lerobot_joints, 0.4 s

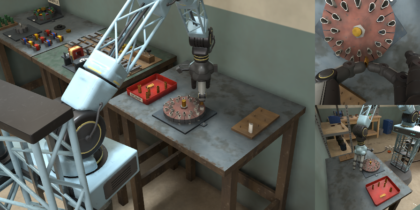R joints 10 49 18 94 -21 40 -15, 777 26 895, 0 0 -100, 84 54 0, 3, tips 0 -16 160, 30 99 175, 0 10 162, -30 100 175. Torso joints 559. Camera -485 -715 1814, 66 52 -54, 58 -81 -7
{"j1.pos": 10.2, "j2.pos": 48.7, "j3.pos": 17.5, "j4.pos": 94.3, "j5.pos": -20.5, "j6.pos": 40.1, "j7.pos": -15.1, "grip.pos": 2, "thumb_x.pos": 0.0, "thumb_y.pos": -16.2, "thumb_z.pos": 159.5, "index_x.pos": 30.3, "index_y.pos": 99.1, "index_z.pos": 175.0, "middle_x.pos": 0.0, "middle_y.pos": 9.8, "middle_z.pos": 161.9, "ring_x.pos": -30.3, "ring_y.pos": 99.6, "ring_z.pos": 174.7, "t1.pos": 558.9}

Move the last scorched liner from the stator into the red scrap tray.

{"j1.pos": 10.4, "j2.pos": 48.1, "j3.pos": 17.8, "j4.pos": 94.2, "j5.pos": -20.3, "j6.pos": 40.8, "j7.pos": -15.3, "grip.pos": 0, "thumb_x.pos": 0.0, "thumb_y.pos": 7.7, "thumb_z.pos": 141.9, "index_x.pos": 30.3, "index_y.pos": 98.8, "index_z.pos": 175.1, "middle_x.pos": 0.0, "middle_y.pos": -25.3, "middle_z.pos": 131.3, "ring_x.pos": -30.3, "ring_y.pos": 99.3, "ring_z.pos": 174.9, "t1.pos": 559.1}
